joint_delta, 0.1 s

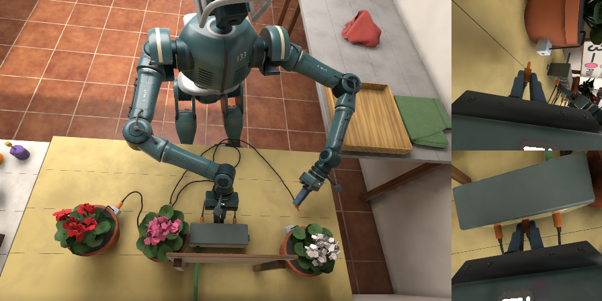R joints 83 18 -91 79 -123 77 -104, 607 -77 53, 46 -9 -88, -19 -98 0, 13. L joints 78 60 -96 89 115 -25 27, 591 236 57, 56 -58 -59, 6 -68 73, 13. Torso joints 327. Base. Camera 778 -194 966, -43 19 -88, 18 98 12

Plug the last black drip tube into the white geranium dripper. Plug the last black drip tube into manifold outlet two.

R499498497488487489497487 L498497501495503498497487 B500500500
